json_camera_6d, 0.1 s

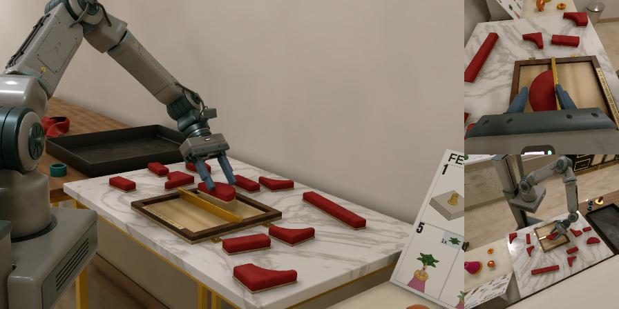R -27 66 1413, 43 85 -31, -76 15 -64, 56. Base. Camera 515, 4 -96 -27
{"arm": {"position": [-0.027, 0.066, 1.413], "rotation": [0.493, -0.503, -0.709, -0.757, 0.154, -0.635], "gripper": 0.056}, "base": [0.000, 0.000, 0.000]}

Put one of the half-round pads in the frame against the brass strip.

{"arm": {"position": [-0.029, 0.068, 1.415], "rotation": [0.482, -0.502, -0.718, -0.769, 0.149, -0.621], "gripper": 0.052}, "base": [0.000, 0.000, 0.000]}
